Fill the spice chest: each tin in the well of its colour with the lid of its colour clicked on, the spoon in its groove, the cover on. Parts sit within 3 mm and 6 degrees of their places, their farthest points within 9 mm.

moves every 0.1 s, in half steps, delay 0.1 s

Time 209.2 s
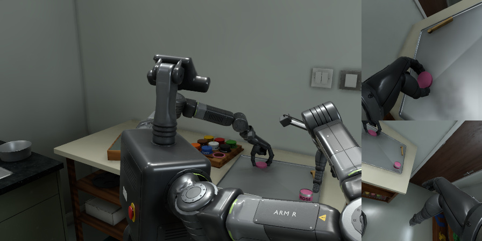C517 R595603446500600500575500566096t515488623i521606624m504606625r487607622l472604602e574578354 L587656591500600500401500486047t515485625i524423626m506423626r490460566l478461560e488586585

L497500499t501490498i499502499m500501498r500500497l501500497
Lt501488499i499505500m500504499
Lt501490499i500505500r500500497
Lt501489499i500507499m500506499r500500497l501499497
hold
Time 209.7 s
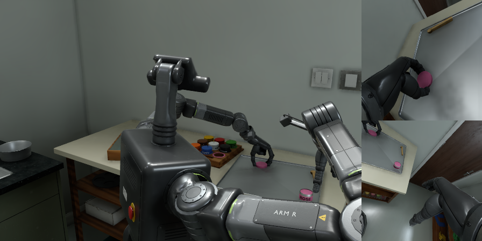C517 R595603446500600500575500566096t515488623i521606624m504606625r487607622l472604602e574578354 L587657591500600500401500487046t515483624i524422626m506422625r490460563l479461557e488586585

L499492498i499507499r500500497
L499478498r500499497l500500498
L499450498
L500420494r500499497l500500498
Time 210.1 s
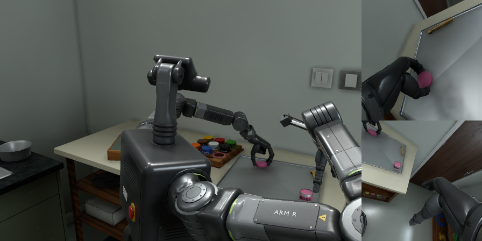C517 R596603446500600500575500566096t515488623i521606624m504606625r487607622l472604602e574578354 L587654591500600500401500486046t515484624i524422625m506423625r490460559l479460554e488586585

L505414472
L518430436e515464489
L528458406r500499499l500499499e534462483
L533480388e543464480
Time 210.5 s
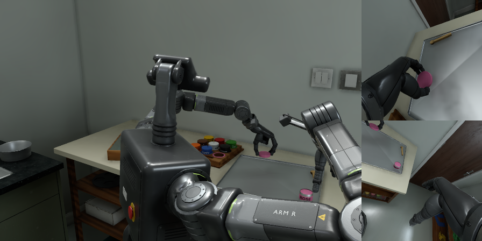C517 R595603446500600500575500566096t515488623i521606624m504606625r487607622l472604602e574578354 L590640583500600500401500486046t515484624i524422625m506423625r490459557l479460552e487581585

L533494384
L533498382t500489498r500499499l500499499
L533498382
L531498383e567478463
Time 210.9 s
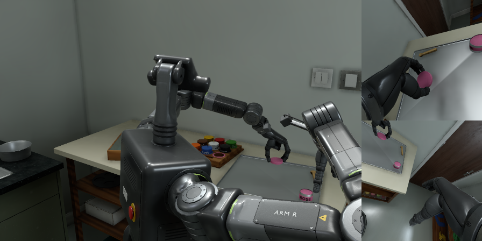C517 R596603446500600500575500566096t515488623i521606624m504606625r487607622l472604602e574578354 L597639560500600500401500486046t515484624i524422625m506423625r490458556l478459551e497575580

L533498382e568472456
L534496384e572476450
L534496384e571484448
L532498385e572490444
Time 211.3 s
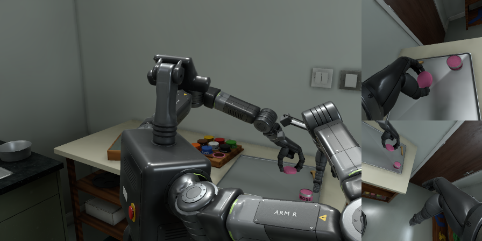C517 R596603446500600500575500566096t515488623i521606624m504606625r487607622l472604602e574578354 L603639537500600500401500486046t515484624i524422625m506423625r490458556l478458551e510570572

L528500397e564492445
L523500416e554494449
L516504441e538498462
L509504464
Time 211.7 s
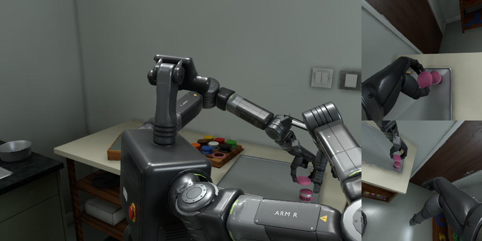C517 R596603446500600500575500566096t515488623i521606624m504606625r487607622l472604602e574578354 L609640518500600500401500487046t515484624i524422625m506423625r490458556l478458551e523568561

L503506481
L501504491
L499504498
L498502501
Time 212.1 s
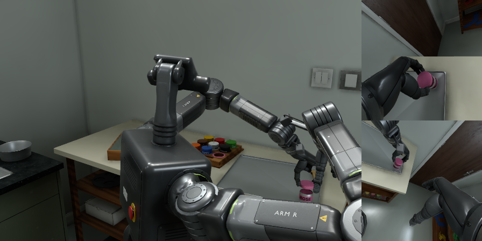C517 R596603446500600500575500566096t515488623i521606624m504606625r487607622l472604602e574578354 L610641514500600500401500486046t515484624i524422625m506423625r490458556l478458551e526568558

hold
hold
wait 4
L497500503
hold
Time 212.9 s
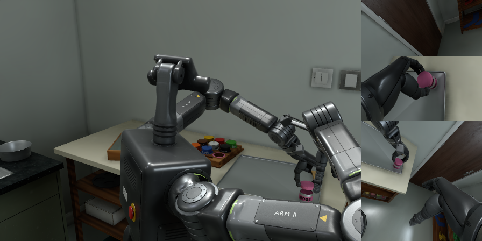C517 R596603446500600500575500566096t515488623i521606624m504606625r487607622l472604602e574578354 L610641514500600500401500487046t515484624i524422625m506423625r490458556l478458551e526569558

hold
hold
L496510502
L496522502
L496528502
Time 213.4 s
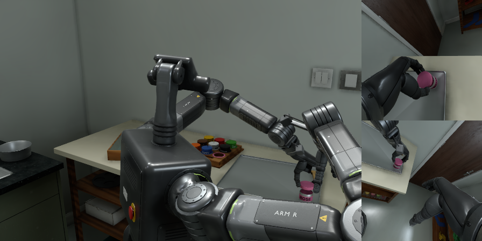C517 R596603446500600500575500566096t515488623i521606624m504606625r487607622l472604602e574578354 L610642515500600500401500487046t515484624i524422625m506423625r490458556l478458551e526569558

L498524501
L498518501
L498514501
L498508501
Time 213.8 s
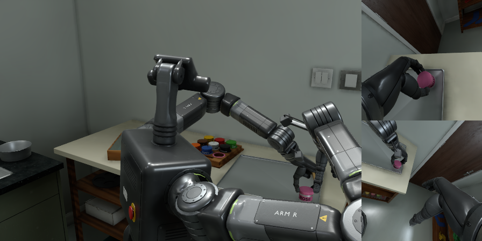C517 R596603446500600500575500566096t515488623i521606624m504606625r487607622l472604602e574578354 L610648515500600500401500487046t515484624i524422625m506423625r490458556l478458551e528572559

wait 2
Lt501494500i500503500m500502500
Lt500501500i500501500m500501500
Li500499500m500499500
Lt500501500i500498500m500498500
Lt500502500i500497500m500497500
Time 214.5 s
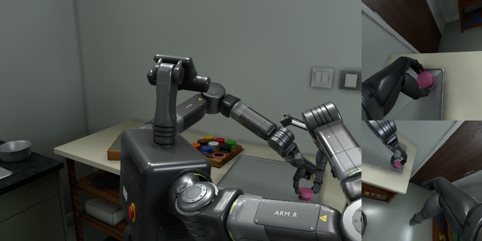C517 R596603446500600500575500566096t515488623i521606624m504606625r487607622l472604602e574578354 L610649515500600500401500487048t515486624i524422625m506423625r490458556l478458551e528573559

Lt500503500i500497500m500497500
Lt500504500i500497500m500496500r500501502l500501501
Lr500503503l501503503
Li500498500r500501506l500501504
Lr500501504l500501503
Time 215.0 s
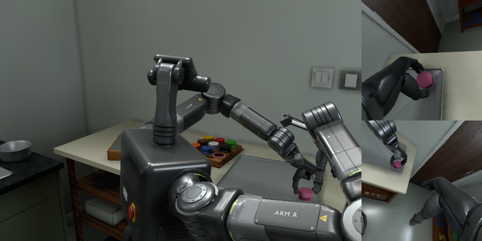C517 R596603446500600500575500566096t515488623i521606624m504606625r487607622l472604602e574578354 L610649515500600500401500487056t515489624i524418625m506418625r490459557l478460552e528573559

L498488501r500500503l500500506
L498474501r500499504
L487464499500500504500e490474498
L466462497499500513500r500499503
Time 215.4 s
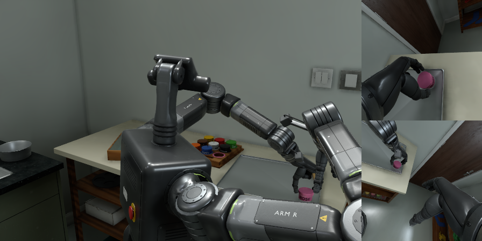C517 R596603446500600500575500566096t515488623i521606624m504606625r487607622l472604602e574578354 L610647515500600500401500487057t515490624i524417625m506417625r490460563l478461558e527572559

L455468495497500519500r500500502
L456480494497500519500
L470496495497500514500
L484508498
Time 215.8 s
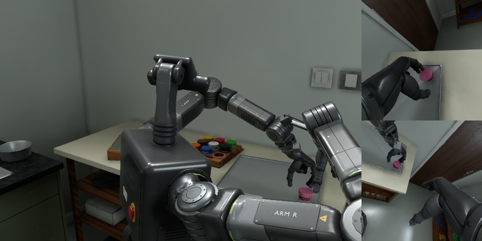C517 R595603446500600500575500566096t515488623i521606624m504606625r487607622l472604602e574578354 L603641514490599499401490487058t515490624i524417625m506417625r490459566l478461559e525567559

L494516500
L496520502
L496520502
L496520500
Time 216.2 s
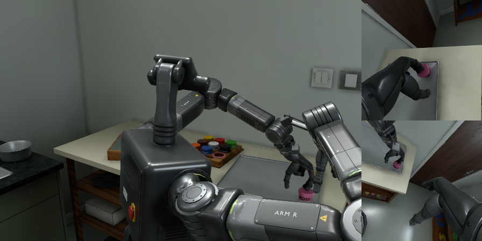C517 R596604446500600500575500566096t515488623i521606624m504606625r487607622l472604602e574578354 L601644513487599498402487487058t515490624i524417625m506417625r490459566l478461559e525568560

L496524500
L494528500
L492530501m501498501
Li501497501m501497501
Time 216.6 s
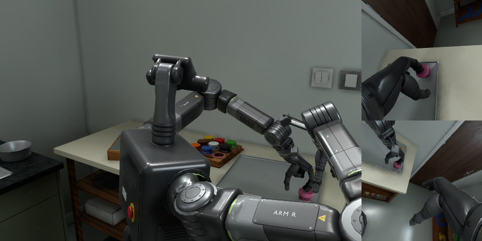C517 R595603445500600500575500566096t515488623i521606624m504606625r487607622l472604602e574578354 L602645513490599498402489486056t515490624i523419625m505419624r490459566l478461559e525570560

L492522501m502496501
L494514502i501496501m502496502e504496494
L496502502m501496502
L498488501m501496502
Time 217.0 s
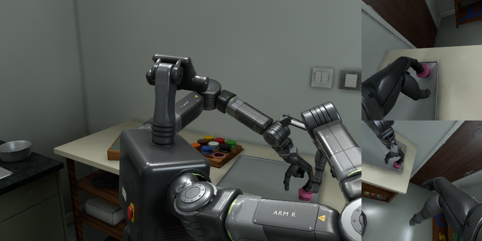C517 R595603446500600500575500566096t515488623i521606624m504606625r487607622l472604602e574578354 L601645513490599498401490486057t515490624i524418625m507418625r490459566l478461559e525569560

L498476501m500496501
L498470501i500499500
L503474501501500497500i499501500m499501499
L512484502501500493500m499503499
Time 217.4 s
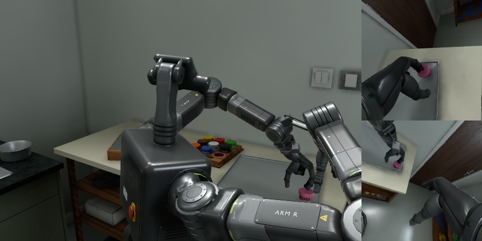C517 R596604446500600500575500566096t515488623i521606624m504606625r487607622l472604602e574578354 L602642513487599498402487487060t515490624i524415626m507414626r490459566l478461559e524567559

L523492503502500488500
L530498505503500486500i500501500
L530500505503502486500
L521500504502500488500
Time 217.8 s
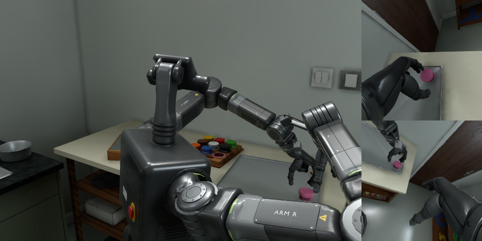C517 R596603446500600500575500566096t515488623i521606624m504606625r487607622l472604602e573578353 L606640514494600500401494486058t515490624i523416626m506416625r490459566l478461559e525567559

L512500503501500491500
L505498502
L503498501
L501498502
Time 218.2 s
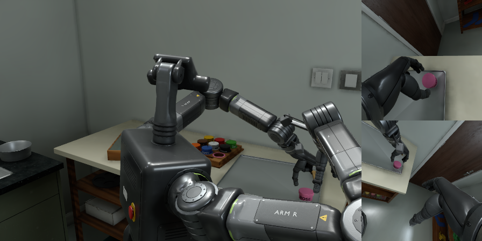C517 R596603446500600500575500566096t515488623i521606624m504606625r487607622l472604602e574578354 L610640514500600500401500487058t515490624i524416626m506417625r490459566l478461559e526568558

hold
hold
hold
L498506501
L500516500e507504495
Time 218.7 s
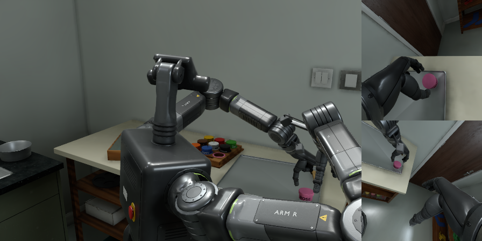C517 R596603446500600500575500566096t515488623i521606624m504606625r487607622l472604602e573578353 L610641515500600500401500487058t515490624i524416626m506417625r490459566l478461559e526568558

L500532500e509512496
L498538501e510518498
L498534501e508516499
L498522501t500497500i500502500m500503500
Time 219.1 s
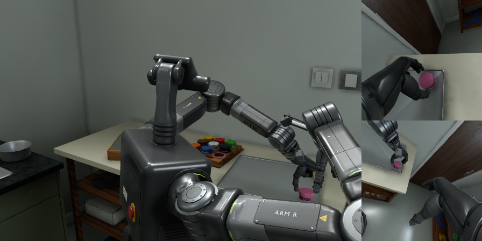C517 R596604446500600500575500566096t515488623i521606624m504606625r487607622l472604602e574578354 L610646515500600500401500487058t515490624i524416626m506417625r490459566l478461559e527571558

L498510501t500495500i500505500m500505500
Lt500495500m500505500
Lt500495500i500505500m500505500
Lt500496500i500505500m500505500
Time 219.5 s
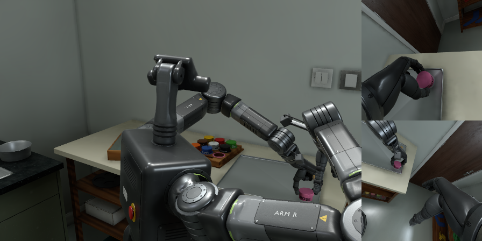C517 R596603446500600500575500566096t515488623i521606624m504606625r487607622l472604602e574578354 L610649515500600500401500487049t515485624i524421626m506422625r490459566l478461559e528572558

Lt500501500i500505500m500502500
Lt501496500i500502500
Lt501487498i499505499m500505498r500500498l501500498
Lt502478496i499508498m500508497r500500497
Lt502478496i499510498m500509497l501499497
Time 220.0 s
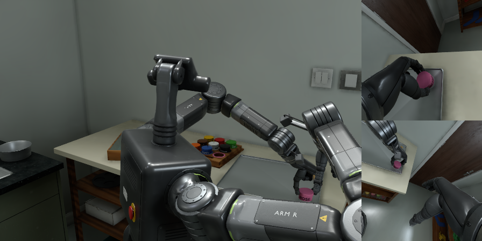C517 R596603446500600500575500566096t515488623i521606624m504606625r487607622l472604602e574578354 L610649515500600500401500487046t515484624i524423626m506424625r491459565l479461558e528572558

L498496501t501478496i499512498m500511498r499500497
L498484501r499500497l500500498
L498468501l500500498
L496454502m500511497r500500497l500500498
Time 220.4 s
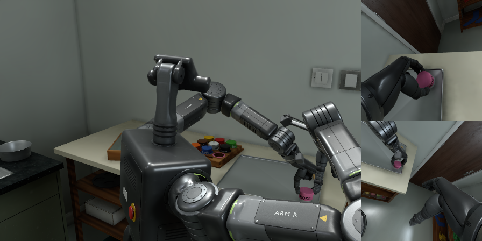C517 R596603446500600500575500566096t515488623i521606624m504606625r487607622l472604602e574578354 L611648515500600500401500487044t515483624i524424625m506424625r490459561l479460555e528572558

L496448500
L498456501r500499497l500499498
L498470501
L498482501
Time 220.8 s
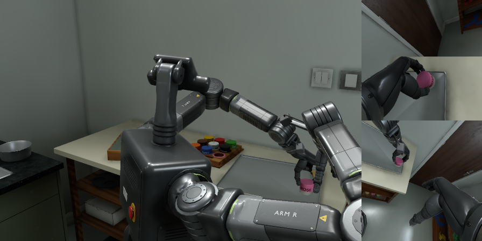C517 R596603446500600500575500566096t515488623i521606624m504606625r487607622l472604602e574578354 L610640515500600501401500487044t515483624i524424625m506424625r490459559l478459553e526568558

L498488501r500499498l500499498
hold
hold
hold
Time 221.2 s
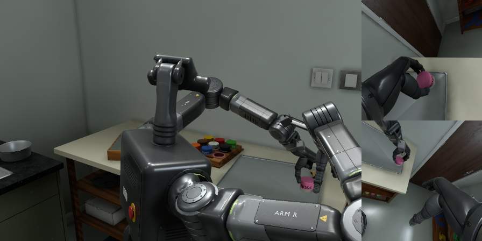C517 R596603446500600500575500566096t515488623i521606624m504606625r487607622l472604602e574578354 L611638514500600500401500487044t515483624i524424625m506424625r490458556l478458551e526567558

L494484507t502475495i499513498m500512497r500499499
L487474516t502474494m500513496e481484510
L466474543e460484530
L445486571e437492552
L433492593e418506569
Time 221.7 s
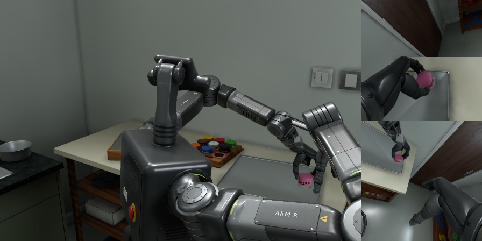C517 R596604445500600500575500566096t515488623i521606624m504606625r487607622l472604602e574578354 L608635518500600500401500487044t515483624i525424625m506424625r490457556l478458551e522565561

L427498600e410510569
L425498601e403516565
L425498601e399518558
L424498602e398528552
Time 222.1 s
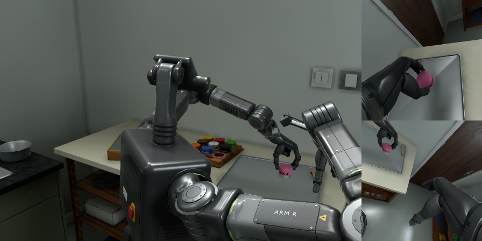C517 R595603446500600500575500566096t515488623i521606624m504606625r487607622l472604602e574578354 L595634537500600500401500487044t515483624i525424625m506424625r490457556l478458551e505567574

L425498601e395542549
L424498602e392554543
L424498602e394550532
L425498601
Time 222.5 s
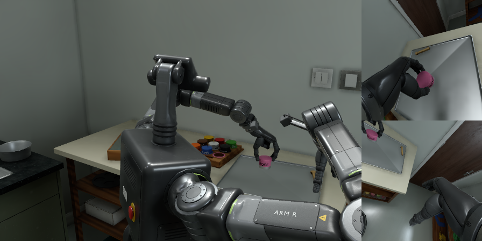C517 R595603446500600500575500566096t515488623i521606624m504606625r487607622l472604602e574578354 L580634557500600500401500487044t515483624i525424625m506424625r490457556l478458551e483574584

L427496600
L425498601
L426498598
L426498598
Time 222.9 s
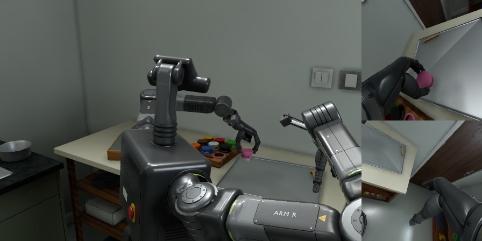C517 R595603446500600500575500566096t515488623i521606624m504606625r487607622l472604602e574579354 L565634577500600500401500487044t515483624i525424625m506424625r490457556l478458551e464584587

L426496598
L425498601
L430500597
L440510579
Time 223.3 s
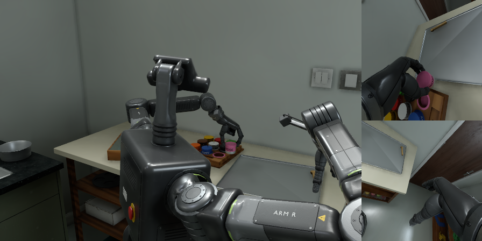C517 R595603446500600500575500566096t515488623i521606624m504606625r487607622l472604602e574579354 L551634597500600500401500487044t515483624i525424625m506424625r490457556l478458551e450593586

L456518560
L474522535
L487518516500500500500t503474494i497514497
L495514504
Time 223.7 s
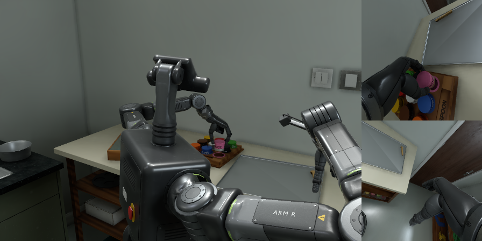C517 R595603446500600500575500566096t515488623i521606624m504606625r487607622l472604602e574579354 L541638610500600500401500487044t515483624i525424625m506424625r490457556l478458551e444597584

L500508500
hold
L501500497
hold
